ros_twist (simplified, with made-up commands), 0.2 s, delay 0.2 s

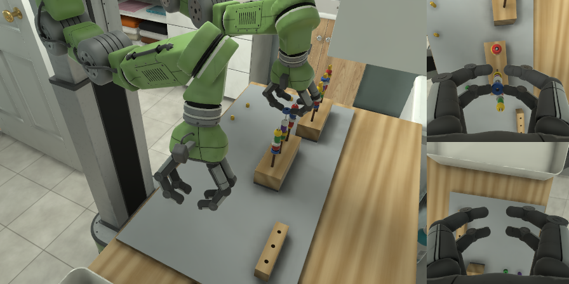R 513 -386 208, 6 -33 -94, -98 -18 0, 24, tips 18 -21 130, 18 20 131, -18 20 130, -18 -20 130. L 571 -9 203, 4 26 -97, 99 -12 0, 15, tips 18 16 130, 18 -15 130, -18 -16 131, -18 16 130. Base. Camera 713 -689 649, -36 68 -64, 88 47 0

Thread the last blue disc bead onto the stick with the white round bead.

right_twist: {linear: {x: 0.000, y: 0.000, z: 0.000}, angular: {x: 0.00, y: 0.00, z: 0.00}}
right_gripper: {position: 0.024}
right_thumb: {thumb_x: 0.000, thumb_y: 0.000, thumb_z: 0.000}
right_index: {index_x: 0.000, index_y: 0.000, index_z: 0.000}
right_middle: {middle_x: 0.000, middle_y: 0.000, middle_z: 0.000}
right_ring: {ring_x: 0.000, ring_y: 0.000, ring_z: 0.000}
left_twist: {linear: {x: 0.001, y: -0.003, z: -0.035}, angular: {x: 0.00, y: 0.00, z: 0.00}}
left_gripper: {position: 0.015}
left_thumb: {thumb_x: 0.000, thumb_y: 0.000, thumb_z: 0.000}
left_index: {index_x: 0.000, index_y: 0.000, index_z: 0.000}
left_middle: {middle_x: 0.000, middle_y: 0.000, middle_z: 0.000}
left_ring: {ring_x: 0.000, ring_y: 0.000, ring_z: 0.000}
cmd_vel: {linear: {x: 0.000, y: 0.000}, angular: {z: 0.00}}
